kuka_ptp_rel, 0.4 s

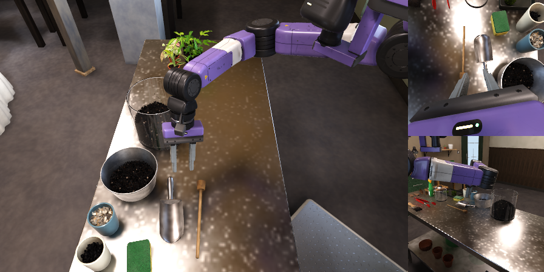R joints -9 77 -86 90 -94 77 -51, 607 504 150, -20 25 -95, 52 84 12, 40. Torso joints 549. Camera 213 772 837, 48 -44 -76, -68 -73 -1

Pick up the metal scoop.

PTP_REL {A1 -1.30, A2 -1.99, A3 0.37, A4 -8.07, A5 -0.03, A6 -3.24, A7 -3.98}
